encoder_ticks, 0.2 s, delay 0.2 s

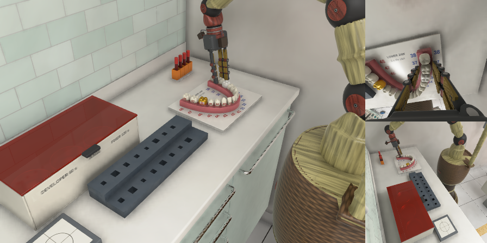R joints 25 32 25 72 -3 65 169, 586 -275 67, -23 5 -97, -22 -98 0, 38. Torso joints 260. Camera 30 828 710, 45 -68 -58, -83 -56 0
2335,2417,2329,2862,2013,2784,3974,38,260

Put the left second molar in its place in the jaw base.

2336,2389,2319,2872,2016,2807,3970,78,260
